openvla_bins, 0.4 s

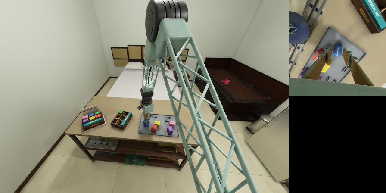R 17 234 962, 0 79 62, -36 -57 74, 49. Camera 1665, 0 -79 -61

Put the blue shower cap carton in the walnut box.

128 128 128 128 128 128 47
